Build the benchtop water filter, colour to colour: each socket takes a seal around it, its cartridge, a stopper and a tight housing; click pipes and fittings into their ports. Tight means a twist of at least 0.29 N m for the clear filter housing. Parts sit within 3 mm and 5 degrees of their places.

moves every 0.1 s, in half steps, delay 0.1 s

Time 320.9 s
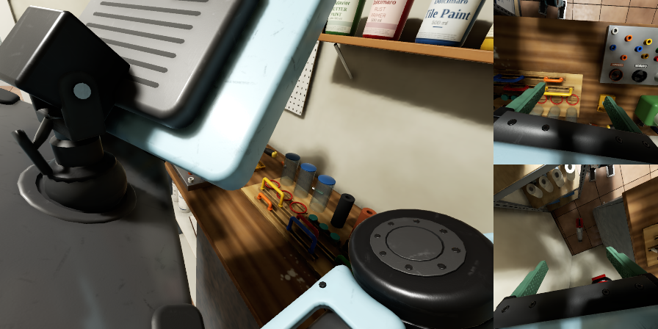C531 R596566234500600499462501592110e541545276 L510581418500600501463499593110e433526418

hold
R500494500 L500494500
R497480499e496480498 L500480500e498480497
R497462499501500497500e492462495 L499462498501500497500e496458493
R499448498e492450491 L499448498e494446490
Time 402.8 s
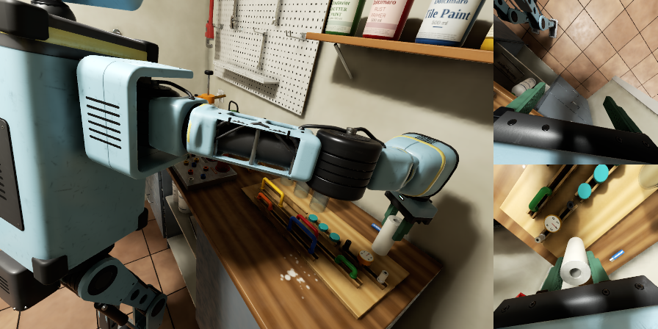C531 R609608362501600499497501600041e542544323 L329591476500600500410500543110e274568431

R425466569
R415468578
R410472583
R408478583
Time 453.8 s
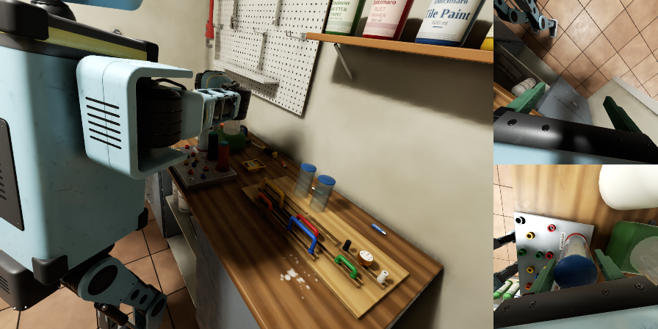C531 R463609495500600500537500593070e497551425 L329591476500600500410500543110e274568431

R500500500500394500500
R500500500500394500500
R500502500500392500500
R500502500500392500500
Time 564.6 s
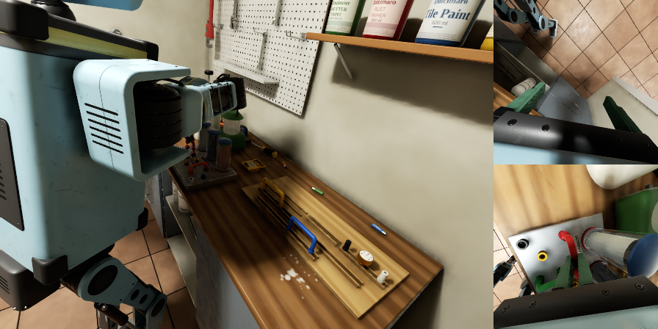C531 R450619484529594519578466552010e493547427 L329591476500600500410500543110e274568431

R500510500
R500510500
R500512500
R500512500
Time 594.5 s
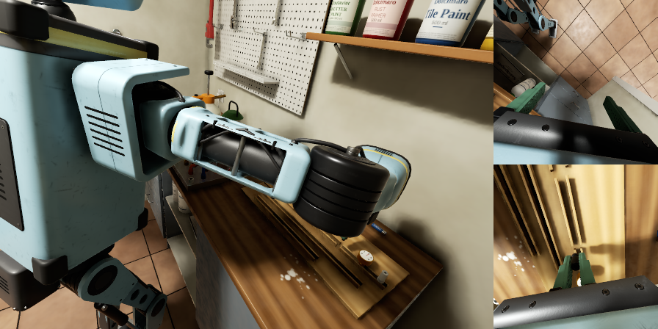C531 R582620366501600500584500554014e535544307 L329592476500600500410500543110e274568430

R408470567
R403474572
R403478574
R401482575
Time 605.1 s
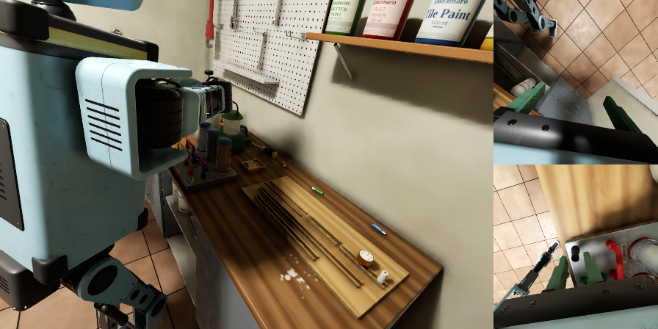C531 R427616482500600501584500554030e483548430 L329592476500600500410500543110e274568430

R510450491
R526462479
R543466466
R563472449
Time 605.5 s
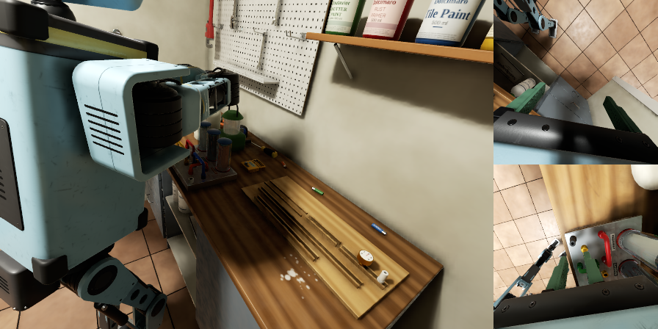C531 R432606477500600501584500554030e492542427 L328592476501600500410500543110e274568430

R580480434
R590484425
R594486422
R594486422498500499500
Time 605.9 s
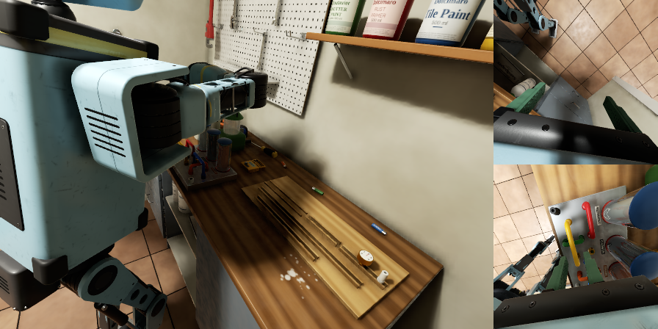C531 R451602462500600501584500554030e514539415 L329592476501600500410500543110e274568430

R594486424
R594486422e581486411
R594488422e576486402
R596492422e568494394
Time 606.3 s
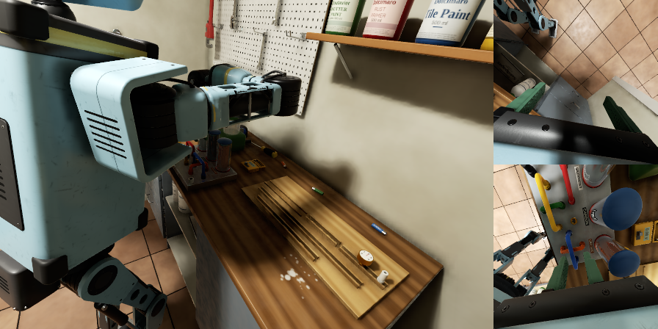C531 R472599445500600501584500554030e532537395 L329592476501600500410500543110e274568430

R596500422e560504388
R594508422e550506382
R592514423
R594514424
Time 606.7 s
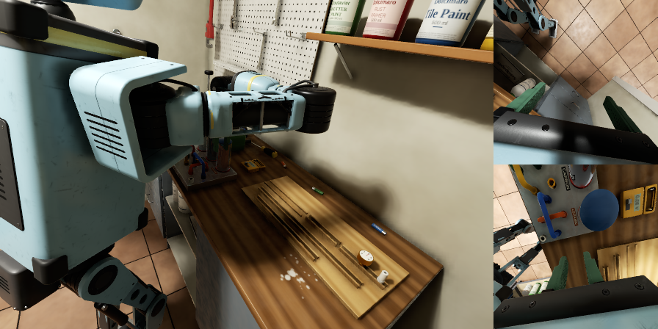C531 R496600426500600500584500554030e543538369 L329592476501600500410500543110e274568430

R594518422
R594516422
R594514424
R592516425
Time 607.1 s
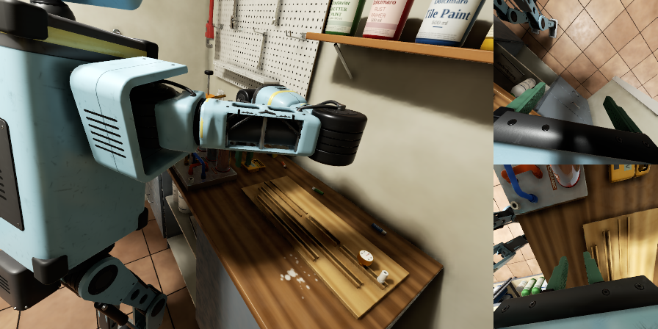C531 R514603411499600500584500554030e545542340 L329592476501600500410500543110e274568430

R592516425500500498500
R592514425
R594514422
R594516424e469506419
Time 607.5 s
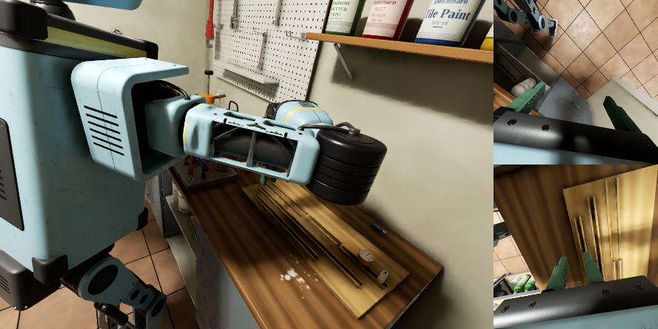C531 R535607394500600500584500554030e539543317 L329592476501600500410500543110e274568430

R592516425e468512432
R592516425
R594514424
R592516423
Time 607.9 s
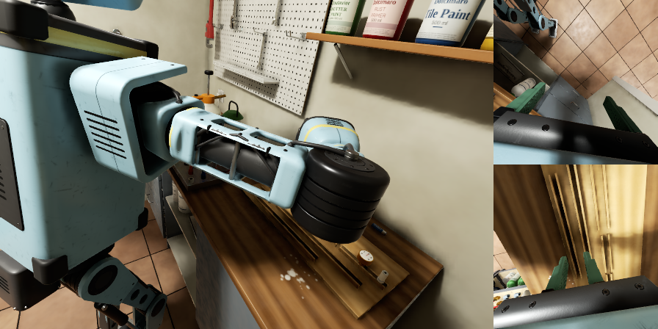C531 R556610377500600500584500554030e532544303 L329592476501600500410500543110e274568430

R592514425
R592516425e487506483
R592516423e494508491
R594514424e500502500
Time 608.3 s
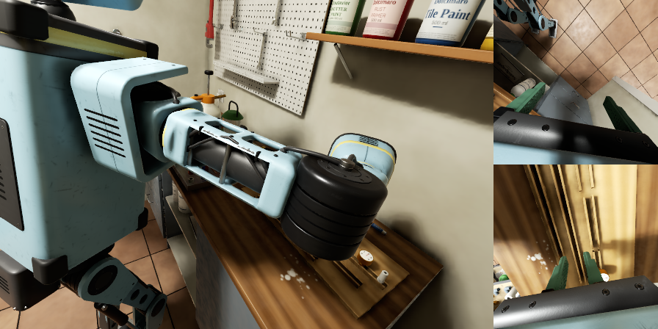C531 R576614360499600500584500554030e529545299 L328592476500600500410500543110e274568430

R594514424e506500509
R589516428e510502516
R584514431
R569510445
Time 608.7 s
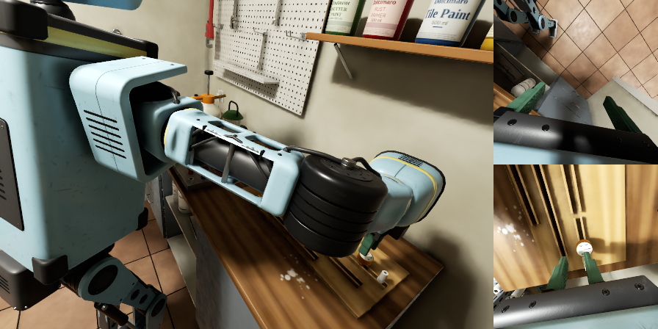C531 R598617341500600500584500554030e532545303 L329592476500600500410500543110e274568430

R547508465
R525504483
hold
R500500502
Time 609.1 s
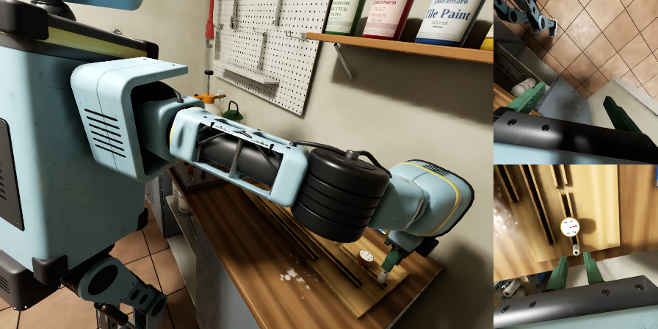C531 R603618338500600500584500554030e534545306 L329592476500600500410500543110e274568430

hold
hold
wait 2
R500502502
hold
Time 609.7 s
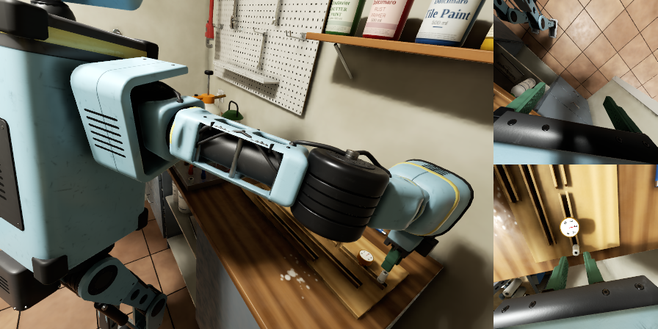C531 R603618338500600500584500554030e534545306 L328592476500600500410500543110e274568430

hold
R500502500
R500510498
R501524498
R501542498
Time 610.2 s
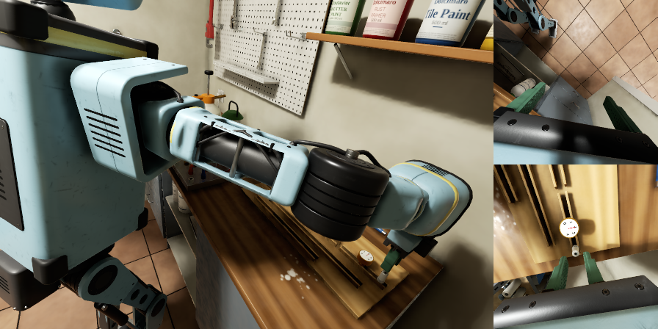C531 R603621338500600500584500554030e535545307 L328592476500600500410500543110e274568430

R501554498
R501546498
R500530500
R500516500
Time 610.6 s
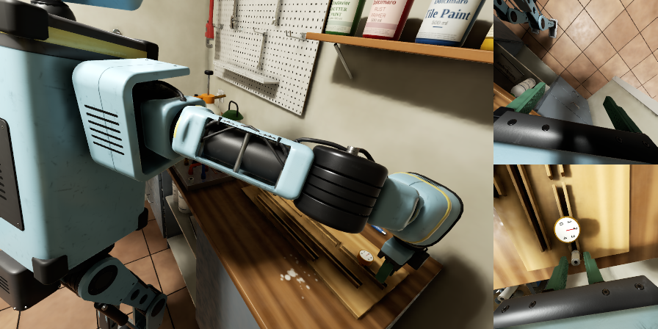C531 R603630338500600500584500554030e537545311 L329592476500600500410500543110e274568430

R500504500500500500470
hold
R500500500
hold
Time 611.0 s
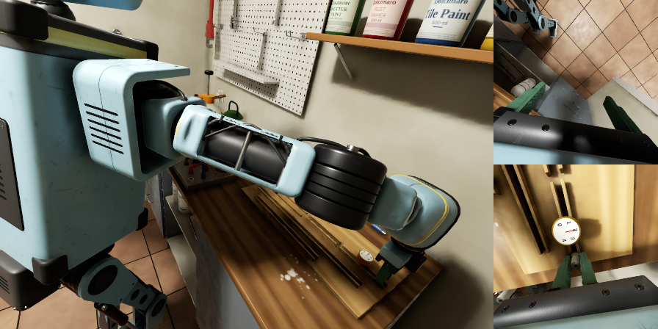C531 R603631338500600500584500554014e537545311 L329592476500600500410500543110e274568430

R500498500
R500482500
R500464500
R498442500
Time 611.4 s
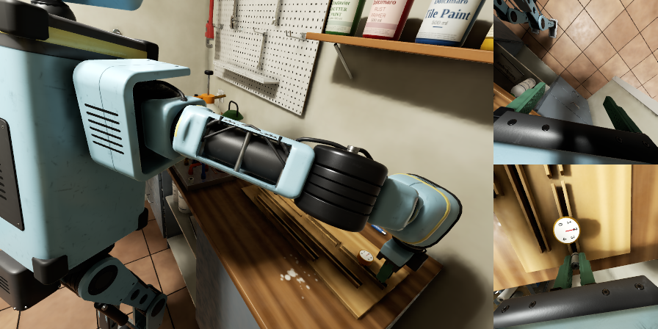C531 R603627338500600500584500554014e536545309 L329592476500600500410500543110e274568430

R496430501e485504473
R492444508e489502482
R484464519e493500487
R469476533
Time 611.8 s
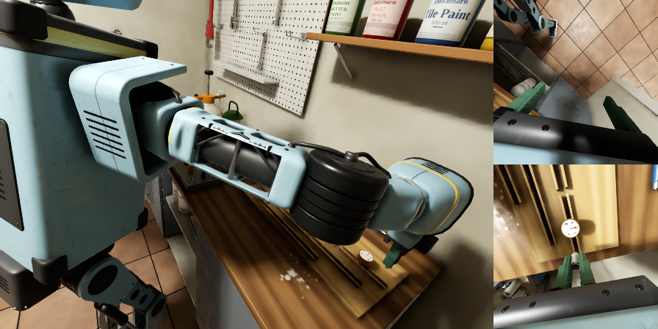C531 R601615340500600500584500554014e533545305 L328592476500600500410500543110e274568430

R455480551
R438488572
R423496586
R416500592e500502500
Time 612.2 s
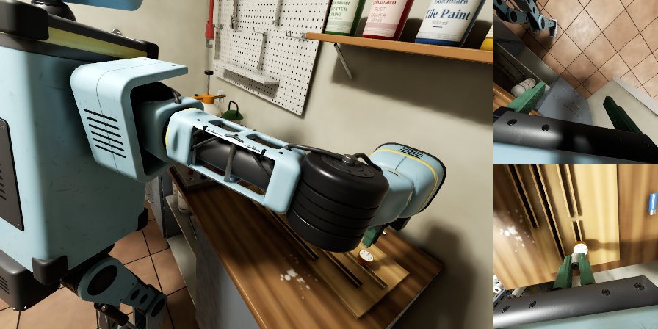C531 R585612357501600499584500554014e532544302 L328592476500600500410500543110e274568430

R415500594e507504511
R414498592e514500521
R411500587e518500529
R408498585
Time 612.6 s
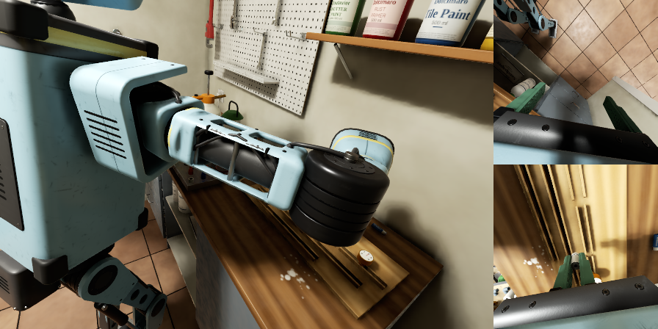C531 R568612375500600499584500554014e534545306 L329592476500600500410500543110e274568430

R406498584
R405500580
R402498579
R399498573
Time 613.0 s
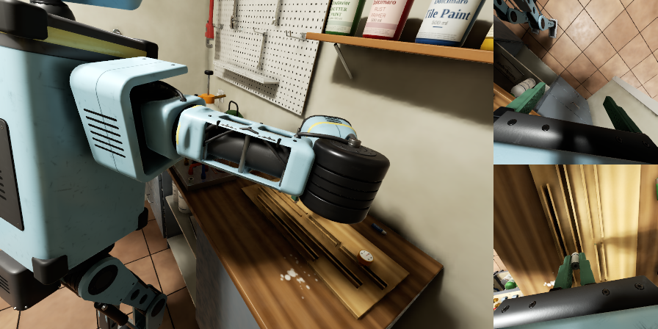C531 R547611393501600500584500554014e539544317 L329592476500600500410500543110e274568430

R396498570
R395498564
R392500561
R388500555e516494595
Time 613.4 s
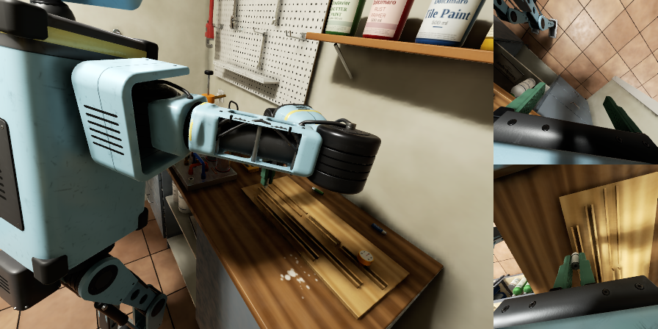C531 R523611407501600500584500554014e544544334 L329592476500600500410500543110e274568430

R385498552e512492602
R384496546e504494611
R382498540e495498617
R381498537e485500619
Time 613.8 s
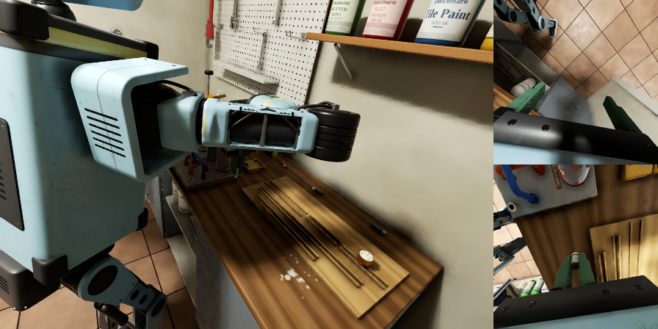C531 R497611417501600500584500554014e545542359 L329592476500600500410500543110e274568430

R380498531e474502622
R385498525e464504619
R394502521e457508608
R417504515e461508582
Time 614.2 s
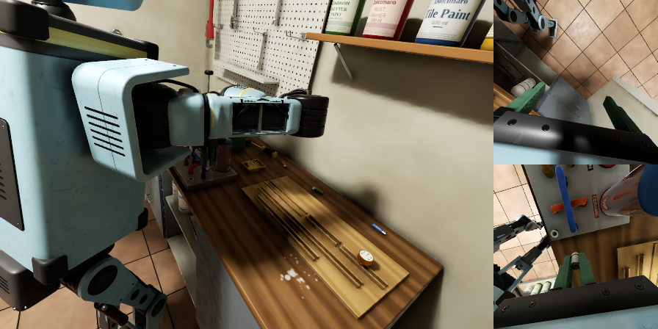C531 R472611423501600499584500554014e538543385 L328592476500600500410500543110e274568430

R443510511e469508555
R469526506
R484538504
R492542502
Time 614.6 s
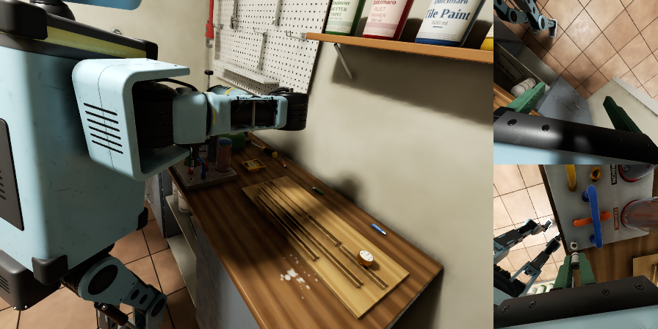C531 R463616425501600500584500554014e533547394 L328592476500600500410500543110e274568430

R498538500
R502524500
hold
hold
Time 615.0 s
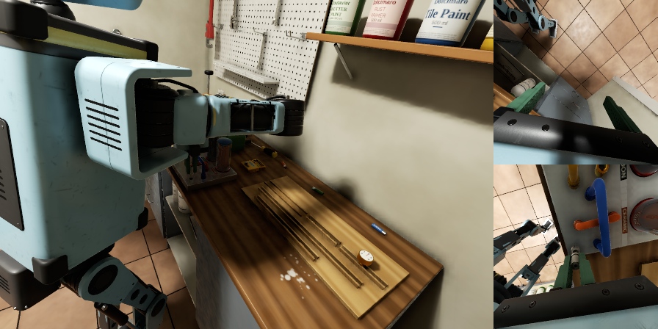C531 R463621425500600500584500554014e532550394 L329592476500600500410500543110e274568430

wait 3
R498504500
R498510500
R498512500
R500510500
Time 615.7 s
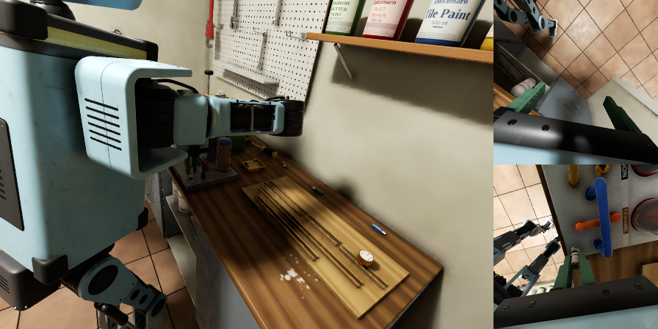C531 R463623425500600500584500554014e532551394 L329592476500600500410500543110e274568430

R500510500
R500512500
R500512500
R500510500
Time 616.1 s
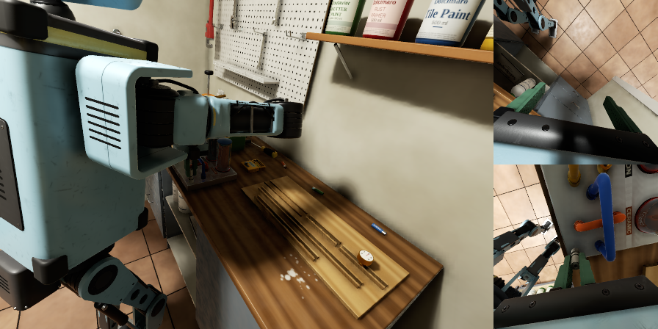C531 R463625425500600500584500554014e532553394 L329592476500600500410500543110e274568430

R500510500
R500512500
R500514500
R500518500
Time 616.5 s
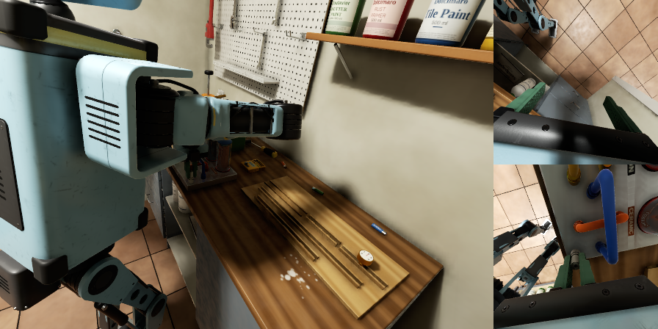C531 R463626425501600500584499554014e531553394 L328592476500600500410500543110e274568430

R500524500
R500528500
R500500502
hold
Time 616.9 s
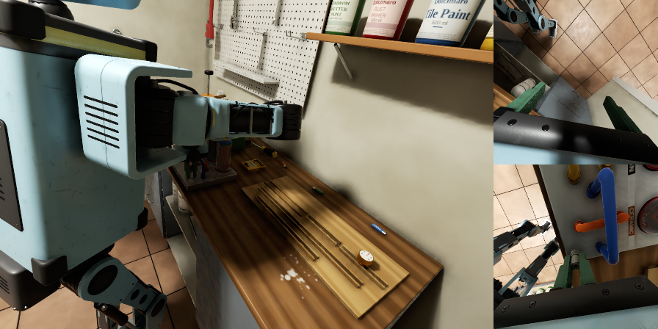C531 R463627425500600500584500554014e532554394 L328593476500600500410500543110e274568430

hold
hold
R500498502
hold
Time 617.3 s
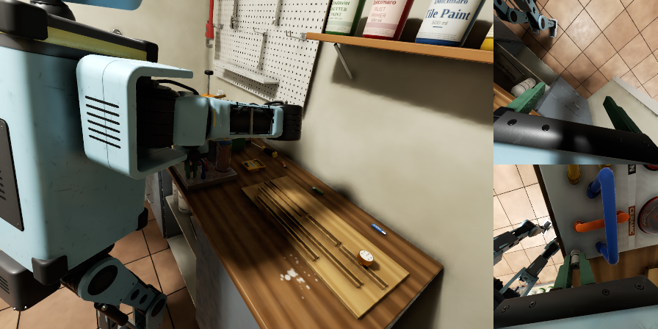C531 R463627425500600500584500554014e532554394 L329592476500600500410500543110e274568430

hold
R500496500500500500500
R500494500
R500492500
hold
hold
R500500500
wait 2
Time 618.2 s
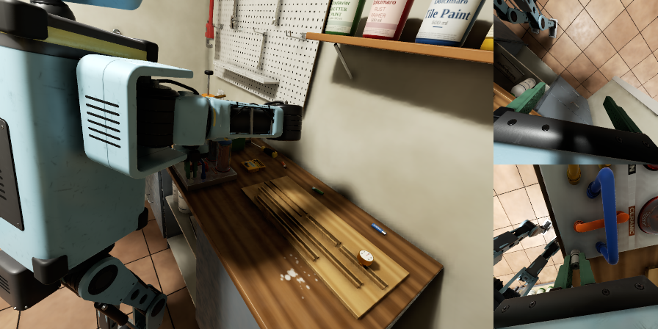C531 R463627425500600500584500554014e532554394 L329592476500600500410500543110e274568430

hold
R500500498500500500517
hold
R500500500
hold
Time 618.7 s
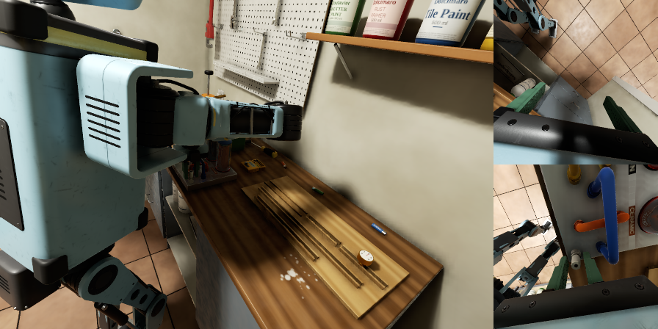C531 R463626425500600500584500554031e532554394 L328592476500600500410500543110e274568430

R500498500
R500482500
R500464500
R500444500
R500428500
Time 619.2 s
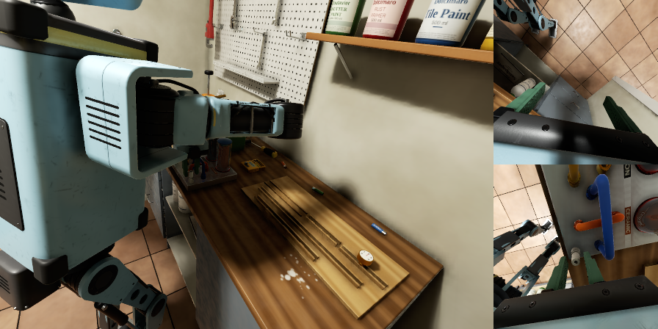C531 R463621425500600500584500554031e532550394 L329592476500600500410500543110e274568430

R508438498
R518460497500504500500
R534474495498508500500
R550482493498510500500e527482452
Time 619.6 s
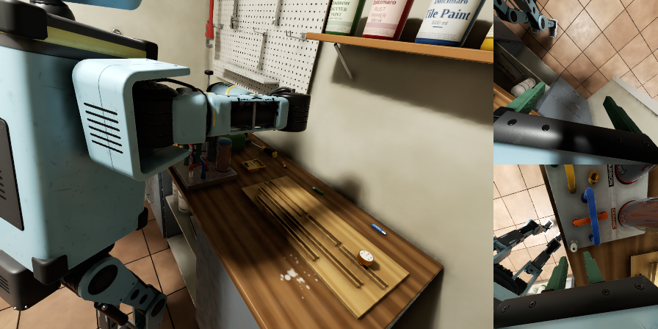C531 R465609424500600500585500552031e535544389 L328592476500600500410500543110e274568430

R578492488500516500500e536486423
R603504482500520500525e542496396
R613508475500522500500e537500385
R617510472500520498500
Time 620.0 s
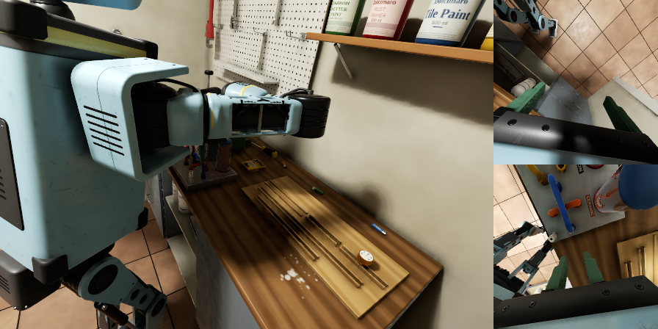C531 R484608421500600499591501541038e544542368 L328592476500600500410500543110e274568430

R616508470500520498500 L500500500
R613510465500520500500
R613508459500520500500
R612508455500518498500
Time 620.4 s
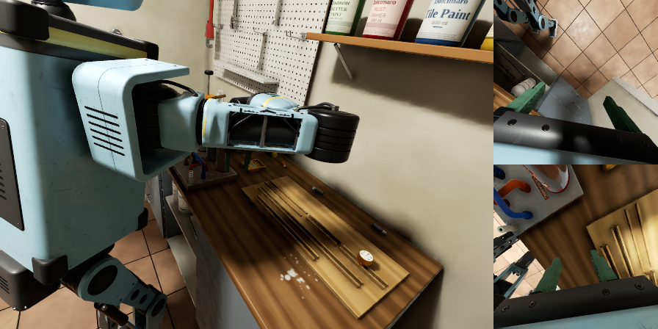C531 R510610414499600499597501526056e546544343 L329592476501600500410500543110e274568430

R607508450500518498500
R606510446500518498500
R604510440501520498500
R602508437502520500500
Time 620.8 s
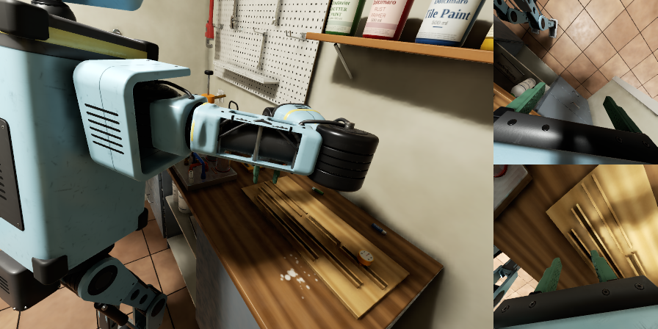C531 R534612403500600499599500512056e542544325 L329592476501600500410500543110e274568430

R599508433500520500500
R596508430500520498500
R593510427500522498500
R592508423500522500500e481504457
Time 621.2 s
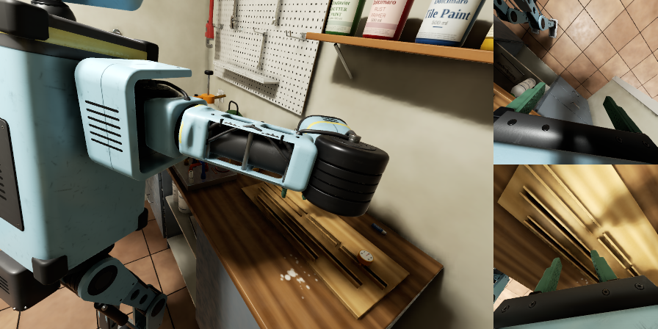C531 R556614387500600500600500496056e537543312 L329592476501600500410500543110e274568430

R589508421500524500500e483510465
R587510420500526500500
R584508419500526498500
R582510417500526498500
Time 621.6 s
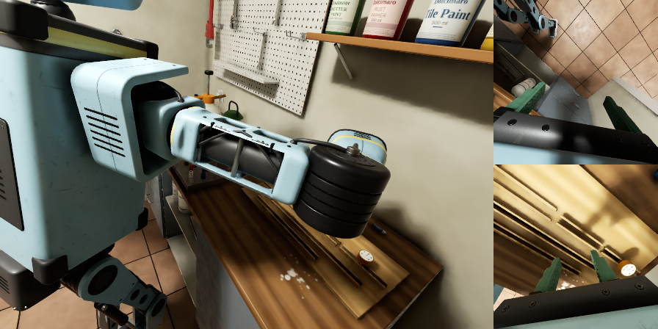C531 R578616367500600500597500475056e534544306 L329592476500600500410500543110e274568430

R579508420500528498500
R573508423500528500500
R555506442500520500500
R535504466500512498500
